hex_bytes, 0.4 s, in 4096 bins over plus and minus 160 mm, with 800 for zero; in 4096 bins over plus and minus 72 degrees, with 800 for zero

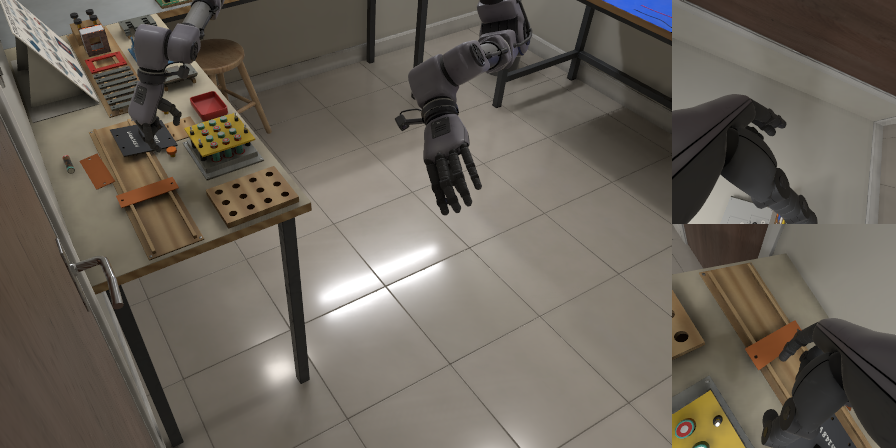R -430 851 1228, 19 95 26, -57 32 -76, 42, tips 15 9 118, 24 89 125, 5 43 74, -11 40 66, -27 38 59. L 192 699 804, 39 78 -49, 32 39 86, 96, tips 15 12 123, 26 -105 124, 5 -106 125, -16 -106 122, -40 -102 103. Base. Camera 1778, -1 69 73, 100 2 0

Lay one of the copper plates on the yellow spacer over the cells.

827AE67FC71373D4CFAD28028227DA8027A879C800800800800800800800800800800800800800800800000800800800800800800800800800800800800800800800800800800
